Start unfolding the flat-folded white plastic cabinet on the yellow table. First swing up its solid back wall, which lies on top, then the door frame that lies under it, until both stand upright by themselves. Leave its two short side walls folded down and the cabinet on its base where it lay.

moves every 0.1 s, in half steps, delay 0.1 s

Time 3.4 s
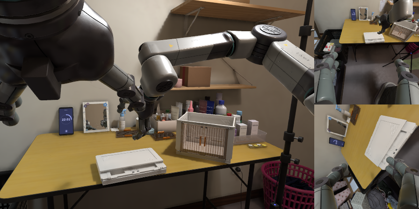C511 R478550419459570558561569460089t500446645i512553647m488553647e586485422 L477514314485559580598498520126t500575645i512426647m488426647e471540197

R463550517480530504500e438550507
R465556519480530506500e444550505
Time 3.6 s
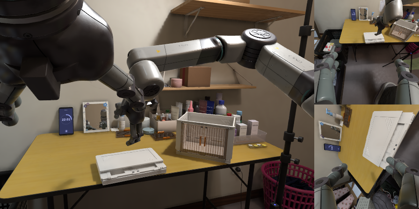C511 R473557421467575557552565445089t500446645i512553647m488553647e579488421 L476514314485559580598498520126t500575645i512426647m488426647e471539197

R471552516482528505500e450552504
R477550518484526505500e458550503
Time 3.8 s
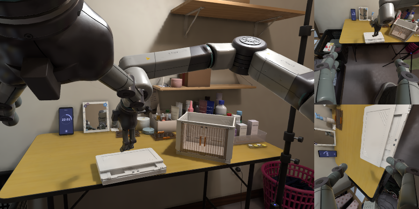C511 R469564423472579555544561435089t500446645i512553647m488553647e573493422 L476514314485559580598498520126t500575645i512426647m488426647e471539197

R485542515488520505500e466534499
R491534513490514503500e478526500
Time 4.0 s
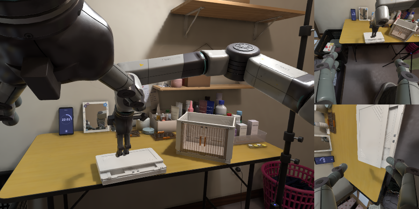C511 R467569425476581553537558427089t500446645i512553647m488553647e569498422 L477514314485559580598498520126t500575645i512426647m488426647e471539197

R497516508494508502500
R500506504
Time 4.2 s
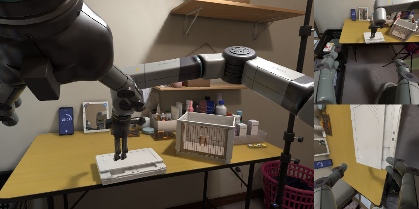C511 R466573426478583552533556424089t500446645i512553647m488553647e567501422 L476514314485559580598498520126t500575645i512426647m488426647e471539197

hold
hold
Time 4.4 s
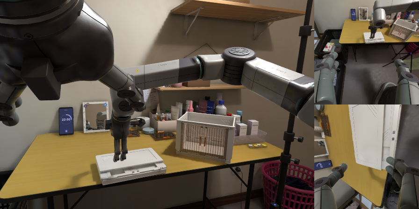C511 R466573426478583551532556424089t500446645i512553647m488553647e567501422 L477514314485559580598498520126t500575645i512426647m488426647e471539197

hold
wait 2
R506494498
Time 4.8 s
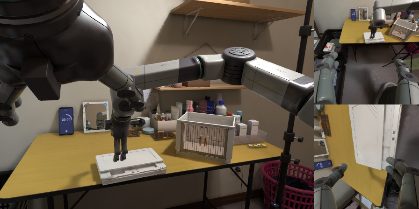C511 R466573426478583551532556424089t500446645i512553647m488553647e567501422 L477514314485559580598498520126t500575645i512426647m488426647e471539197

hold
hold
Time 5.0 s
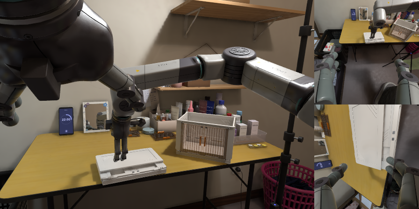C511 R466573426478583551532556424089t500446645i512553647m488553647e567501422 L476514314485559580598498520126t500575645i512426647m488426647e471539197

hold
R503512510500502500500
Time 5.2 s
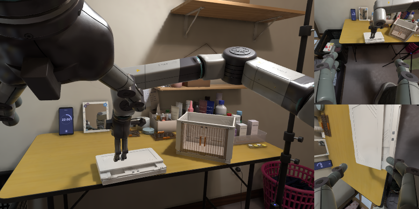C511 R466573426478583551532556424089t500446645i512553647m488553647e567501423 L477514314485559580598498520126t500575645i512426647m488426647e471539197

R501530518
R499544518
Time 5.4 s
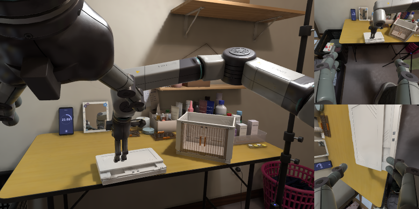C511 R466574427478583552532556423089t500446645i512553647m488553647e567501423 L477514314485559580598498520126t500575645i512426647m488426647e471539197

R497548514
R497544514
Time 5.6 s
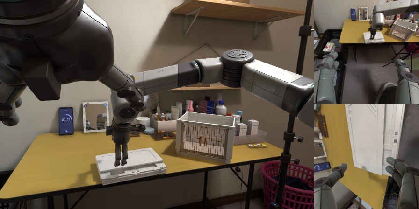C511 R466579429479583552532556423089t500446645i512553647m488553647e566503423 L477514314485559580598498520126t500575645i512426647m488426647e471539197

R497534514e486528501
R497524512
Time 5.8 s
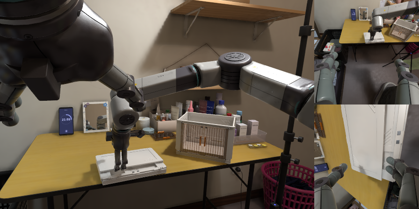C511 R465586431479583552532556423089t500446645i512553647m488553647e565505423 L476514314485559580598498520126t500575645i512426647m488426647e471539197

R497516514
R499508510
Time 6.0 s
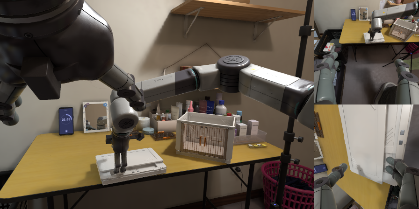C511 R464588432479583552532556423089t500446645i512553647m488553647e564508423 L477514314485559580598498520126t500575645i512426647m488426647e471539197

R498500506
R500486504
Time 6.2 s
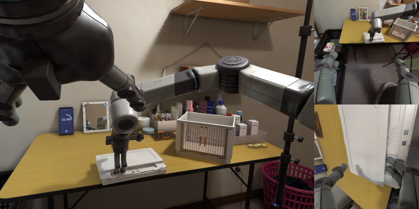C511 R464589434478583552532556423089t500446645i512553647m488553647e564508423 L477514314485559580598498520126t500575645i512426647m488426647e471539197

R504474504502500500500
R504458506
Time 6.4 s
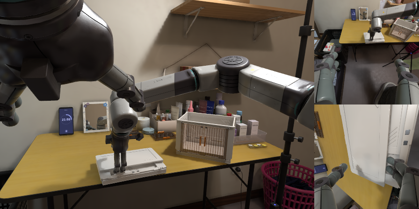C511 R464588434479583552532556424090t500446645i512553647m488553647e564508423 L476514314485559580598498520126t500575645i512426647m488426647e471539197

R503444510
R502432520502500502500
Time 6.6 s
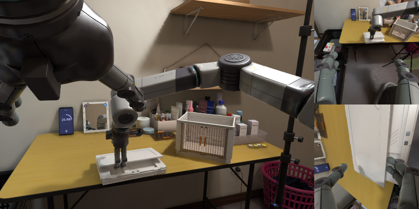C511 R464583435479583552532556424090t500446645i512554647m488553647e565506423 L477514314485559580598498520126t500575645i512426647m488426647e471539197

R499426534504500502500e510488501
R494428547504500502500
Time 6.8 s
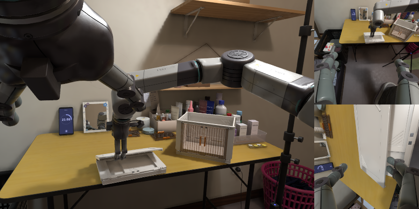C511 R464575437478582553532557425090t500446645i512553647m488553647e567504423 L477514314485559580598498520126t500575645i512426647m488426647e471539197

R488432555
R487440561504500502500
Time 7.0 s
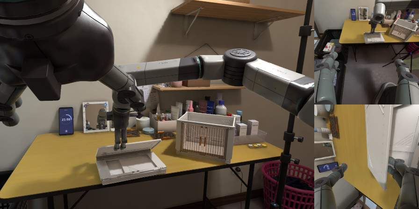C511 R463568443478581554531558425090t500446645i512553647m488553647e568502424 L477514314485559580598498520126t500575645i512426647m488426647e471539197

R487448563
R487462559504500502500
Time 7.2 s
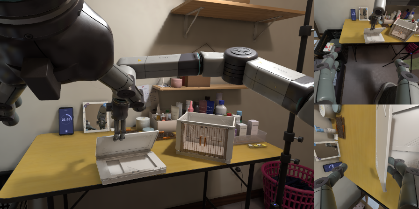C511 R461563448477581555531559426090t500446645i512553647m488553647e568501423 L477514314485559580598498520126t500575645i512426647m488426647e471539197

R486472553
R489482541
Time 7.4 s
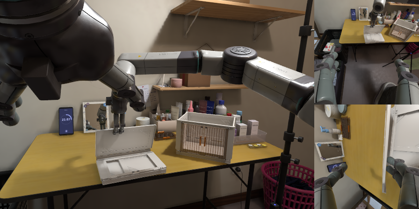C511 R459558456477580556531560426090t500446645i512553647m488553647e567501423 L477514314485559580598498520126t500575645i512426647m488426647e471539197

R492486531502500502500
R494490523
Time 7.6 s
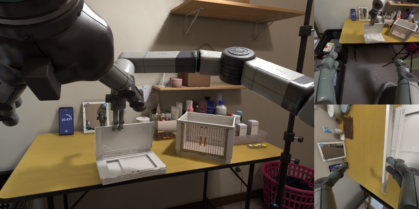C511 R458557461477580556531560426090t500446645i512553647m488553647e566501422 L477514314485559580598498520126t500575645i512426647m488426647e471539197

R497494514
R498496506
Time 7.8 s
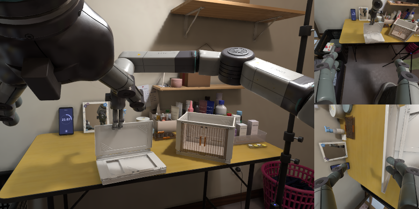C511 R457556463477579556530561427090t500446645i512553647m488553647e565501422 L477514314485559580598498520126t500575645i512426647m488426647e471539197

hold
hold
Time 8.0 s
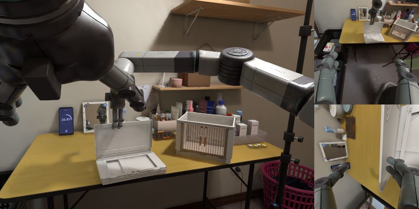C511 R457556464477579557530561427090t500446645i512553647m488553647e565502422 L477514314485559580598498520126t500575645i512426647m488426647e471539197

hold
R511496487504494498500t500506500i500495500m500495500e506508505
R518494476506486496500t500511500i500489500m500489500e519500511
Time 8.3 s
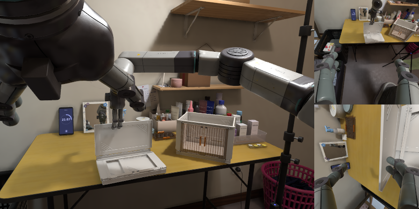C511 R457556463477579557530561427090t500446645i512553647m488553647e565502422 L477514314485559580598498520126t500575645i512426647m488426647e471539197

R529494468508478495500t500512500i500489500m500489500e533492513
R541494465509474493500i500489500m500489500e548492518
